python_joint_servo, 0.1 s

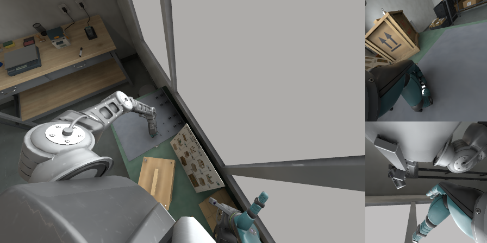R joints -37 16 -17 137 4 75 -5, 255 -161 706, 67 20 72, -68 -23 70, 96, tips 15 -12 123, 21 106 124, 4 106 125, -13 107 122. L joints 35 41 -116 40 -31 53 15, 230 416 4, 1 -1 -100, 63 78 -1, 6, tips 18 -30 106, 19 -59 107, 6 -43 71, -10 -41 63. Torso joints 674. Base. Head 45 69. Camera 200 40 1012, 26 26 -93, 71 -71 0
right.servo_j([-0.642, 0.273, -0.292, 2.394, 0.063, 1.313, -0.090])
right.gripper.move(0.096)
right.move_thumb(0.015, -0.012, 0.123)
right.move_index(0.021, 0.106, 0.124)
right.move_middle(0.004, 0.106, 0.125)
right.move_ring(-0.013, 0.107, 0.122)
left.servo_j([0.617, 0.714, -2.018, 0.698, -0.535, 0.933, 0.256])
left.gripper.move(0.006)
left.move_thumb(0.018, -0.030, 0.106)
left.move_index(0.019, -0.059, 0.107)
left.move_middle(0.006, -0.043, 0.071)
left.move_ring(-0.010, -0.041, 0.063)
torso.move(0.674)
base.move(0.000, 0.000, 0.000)
head.move(0.784, 1.200)

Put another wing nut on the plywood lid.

left.gripper.move(0.001)
left.move_thumb(0.017, -0.033, 0.105)
left.move_index(0.018, -0.055, 0.106)
left.move_middle(0.006, -0.043, 0.068)
left.move_ring(-0.010, -0.041, 0.060)
head.move(0.782, 1.200)
